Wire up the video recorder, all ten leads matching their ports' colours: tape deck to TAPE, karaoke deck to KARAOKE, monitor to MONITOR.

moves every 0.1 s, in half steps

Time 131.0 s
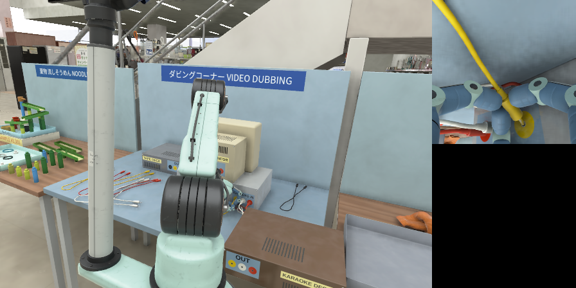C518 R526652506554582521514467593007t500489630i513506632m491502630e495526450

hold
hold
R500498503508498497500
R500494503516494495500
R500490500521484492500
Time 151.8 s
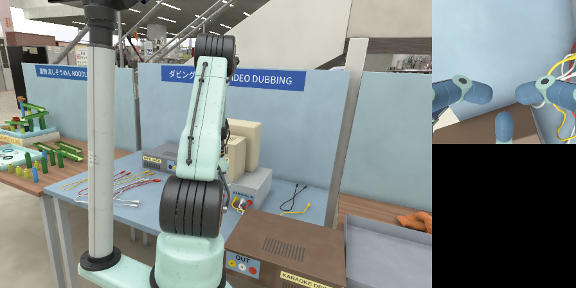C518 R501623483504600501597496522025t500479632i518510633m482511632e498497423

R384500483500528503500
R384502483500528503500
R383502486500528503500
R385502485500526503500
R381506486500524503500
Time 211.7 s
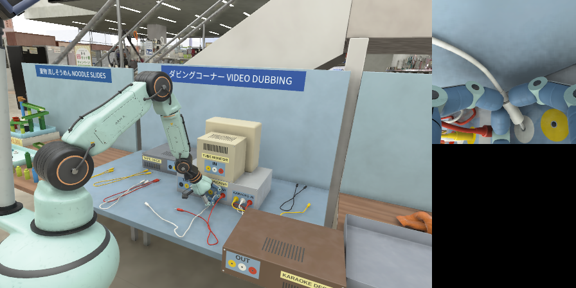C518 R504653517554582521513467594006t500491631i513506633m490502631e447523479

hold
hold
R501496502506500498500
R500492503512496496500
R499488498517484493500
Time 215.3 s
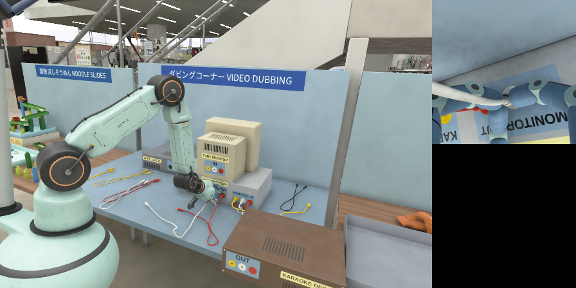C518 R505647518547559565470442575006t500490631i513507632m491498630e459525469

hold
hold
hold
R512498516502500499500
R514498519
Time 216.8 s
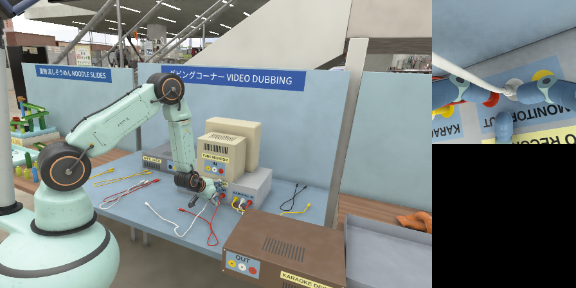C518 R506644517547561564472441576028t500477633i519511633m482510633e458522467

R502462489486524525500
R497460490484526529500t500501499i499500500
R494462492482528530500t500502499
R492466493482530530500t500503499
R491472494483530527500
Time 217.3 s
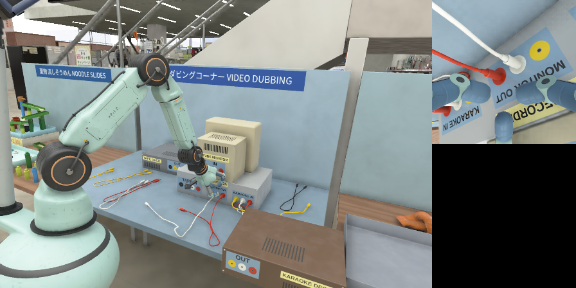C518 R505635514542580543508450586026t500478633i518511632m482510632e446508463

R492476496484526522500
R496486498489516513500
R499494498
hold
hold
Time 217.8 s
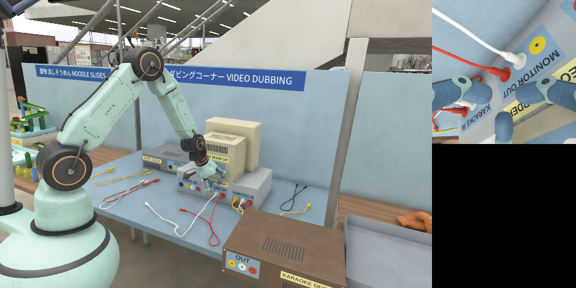C518 R503631513538587531523458588025t500479632i518511632m482510632e443505462

R488506497496490498500
R472510493491476494500
R460510490478462497500
R453510487463454500500
R455510489464450499500
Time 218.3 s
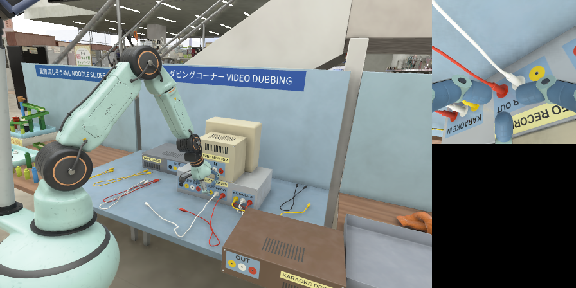C518 R496634510533591526499473596025t500479632i518511632m482510632e441504463

R455510489470444497500
R459510488473444497500
R459508488473444500500
R460508490475444503500
R462508488479444505500
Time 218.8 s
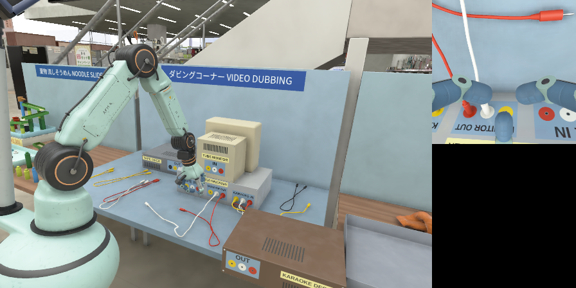C518 R484636506523596516449498586025t500479632i518511632m482510632e437503464

R462510488480442507500
R460510490480442507500
R460512490481442509500
R462516488483442510500
R466528490484442512500
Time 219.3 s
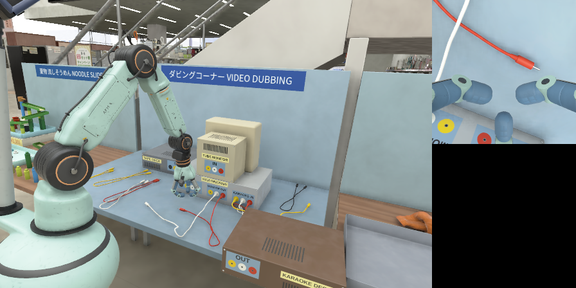C518 R473640503510599507412505547025t500479632i518511632m482510632e437503466

R471540491485444513500
R482544496488458511500
R493542498493474508500
R499526498496488505500
hold
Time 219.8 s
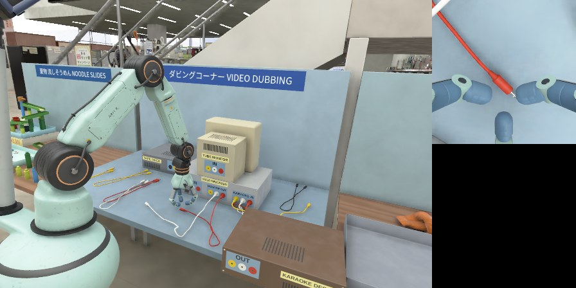C518 R468650501500600500401500515025t500479632i518511632m482510632e441511472

hold
hold
R508514501
R516528501502502499500
R511534502
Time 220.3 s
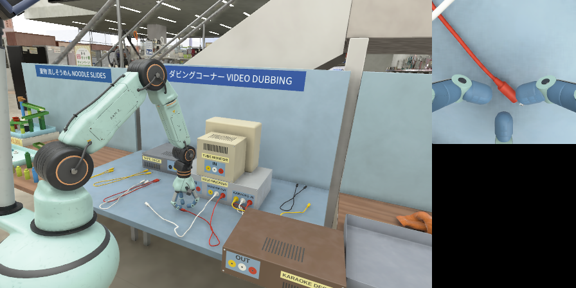C518 R470653502500600500401500516025t500479632i518511632m482510632e443513473

R504530502
R500526500
R500520500
hold
R500502500
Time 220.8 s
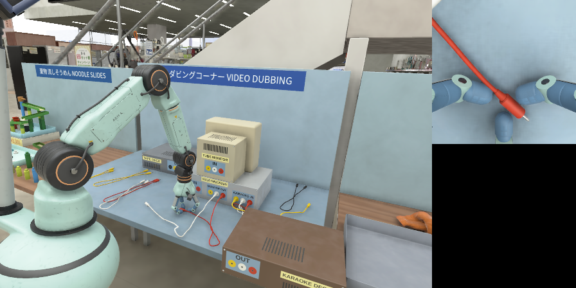C518 R471658502500600500401500516025t500479632i518511632m482510632e446518475

Rt500504501i496498501m504498501
hold
Rt500504500i496497500
Rt500504500i496497500m504497500
Rt500504500i496497500m504497500
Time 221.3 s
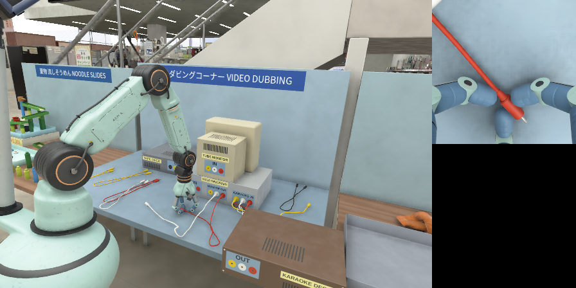C518 R471658502500600500401500516015t500484633i513508633m487508633e445517475

Rt500499500i501500500m502499500
Rt500503498i495497497m505498497
Rt500507496i490494494m509495494
Rt500509494i487492491m512493491
Rt500508495i488493492m511494492
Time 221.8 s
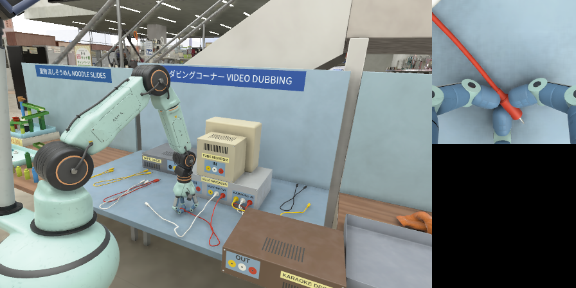C518 R471658502500600500401500516009t500487631i512507632m489504631e446518475

Ri488493492m511496493
hold
hold
R500492500
R500482500500502500500
R502464499502508499500
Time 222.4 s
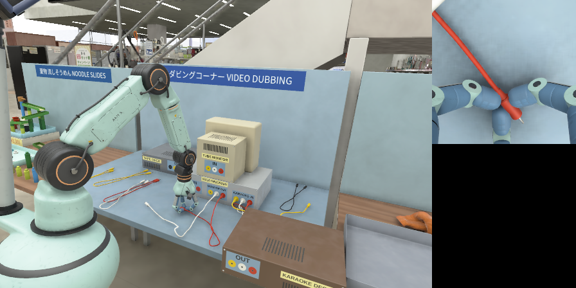C518 R471657502500600500401500517008t500488631i512506632m489503631e445516474

R506452498506518498500
R516444498516536495500
R525444497522552493500
R525454497525556494500i487493492
R523464498525552494500
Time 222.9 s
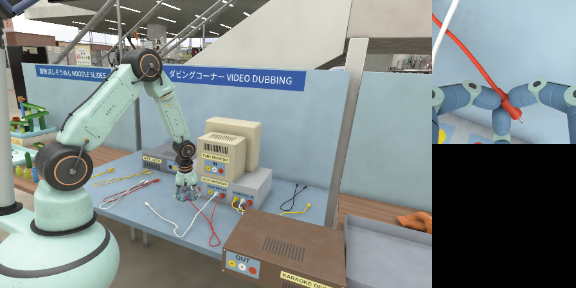C518 R475643502507599515414499550008t500488631i512506632m489503631e441505465

R526466498524550495500
R530460498521556492500t500507496m511497493
R532458496517562490500
R530458498517564490500i487493491
R530456500520566490500
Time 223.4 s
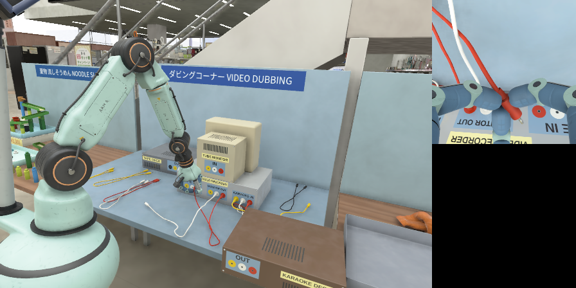C518 R484632501526593525451490587008t500489631i512507633m489503631e436498458

R532456499525564490500
R534456500526562488500m511497493
R537456503529558489500
R539460509530554490500
R538474522520546490500
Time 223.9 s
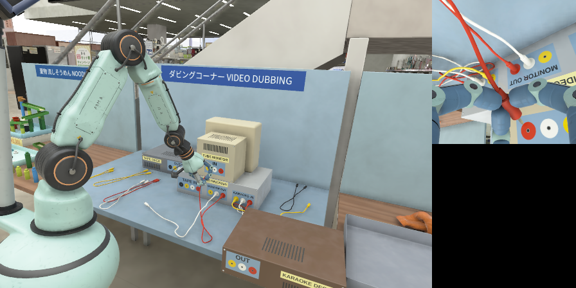C518 R494620502549583526503468595007t500489631i512507633m489503631e430494455

R530492530507534492500
R518504529500516497500
R510506520
R504504509
hold
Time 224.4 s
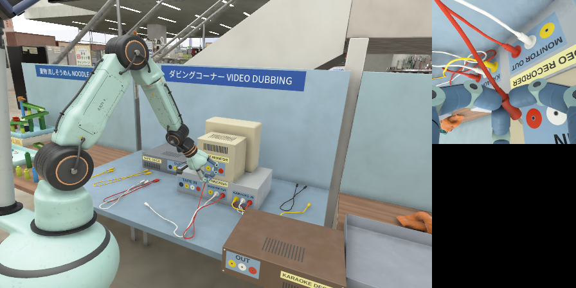C518 R499620508555581521516465592007t500489631i512507633m490503631e432497460

R500498500
R500498500500502500500
R500500500
hold
R501502502
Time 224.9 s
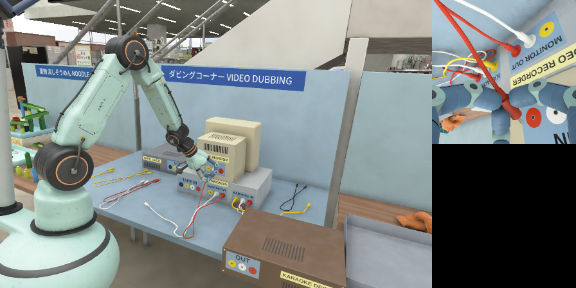C518 R499620508555581521517465592007t500489631i512507633m490503631e432497460

R511504509500498500500
R519506516
R523508521500498500500
R521508522500496500500
R523506521
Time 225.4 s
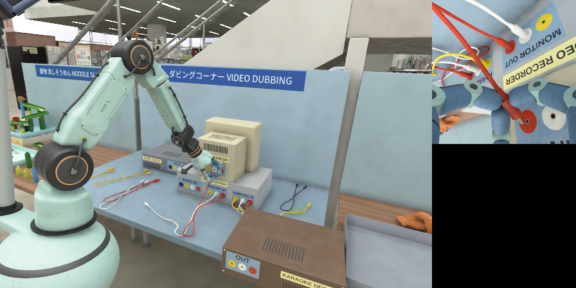C518 R504621513554581522515465593007t500489631i512507633m490503631e435500462

R523506521499498498500
R521504519
R519504516
R511500509
hold
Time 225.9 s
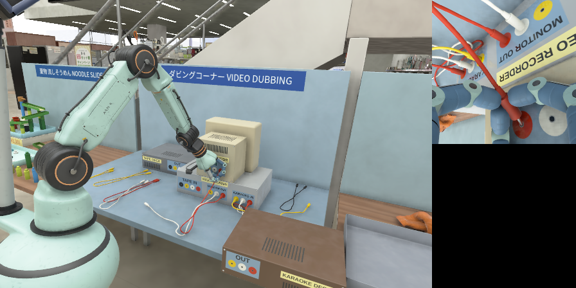C518 R508622516555581522514466593007t500488631i512506633m490501630e437503465

hold
R502500503503500500500
R502498503509500499500m510499495
R500498503515500497500
R498496501516494495500
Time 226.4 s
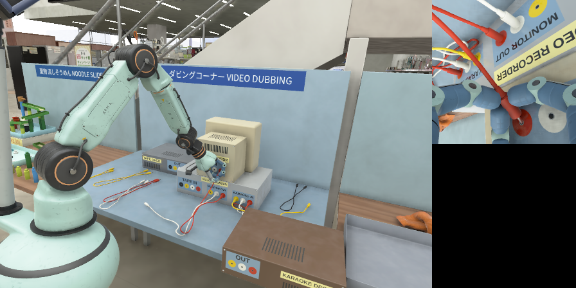C518 R508622516556579526514460591007t500488631i513505633m491501631e438503464

R499492498515486494500
R500490497514480492500
R502488499514478492500
R502488499516478491500i486493490m511498492
R500486500516478491500
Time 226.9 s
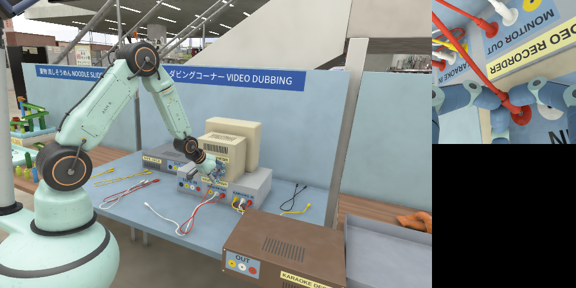C518 R508620515555569547494447585007t500489631i513506633m491500631e440502460

R501484502516476491500
R504486502516476491500
R504486502516476491500
R505486504516478491500
R504488505512482493500
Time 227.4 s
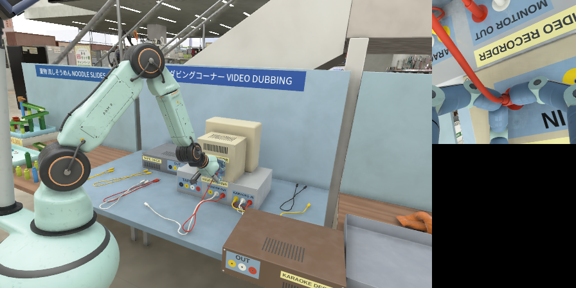C518 R508617516548558566473439574007t500489630i513506634m492499631e445503456

R502494503
hold
hold
R501496504502500499500
R502498503t500510495i481489484m514498489
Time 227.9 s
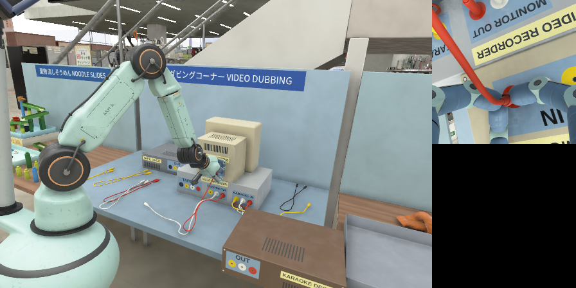C518 R508617516547557567471438573006t500489630i513507634m492499630e446503456

R504500505i480489483m515498488
R505500511t500511494
R508498514
R510496517
R509496519
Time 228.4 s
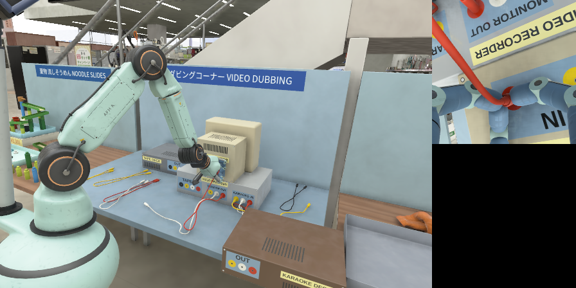C518 R509617517547557568470438573006t500490630i513507634m492499630e447504456

R507498512
R507498512
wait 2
R511496522
R513494528503502500500
R510494525
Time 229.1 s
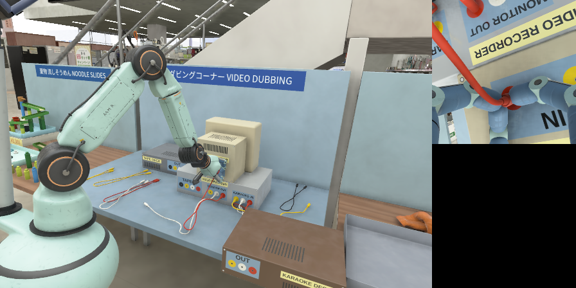C518 R509617517547557567471438573007t500489629i514506633m492498630e447504457

R507496517t500508496i483492489m511497492
R503496510t500503499i494497497m504500498
R501496504t500499500i500501500m499501500
R498496501t500497500i503502500m497502500
R496498498t500495501i504503500m495503500
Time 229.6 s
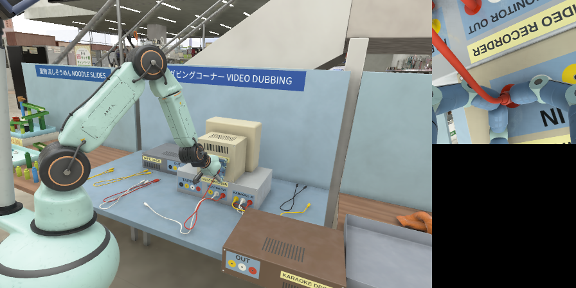C518 R510617518547556568471437572010t500487630i515507634m491499630e447504456

R496494495t500492501i505504499m491508501
R499486491498502501500t500492502i502503499m493509502
R502476489492510503500t500497502m495508502
R505470489482518506500
R501464492476526508500
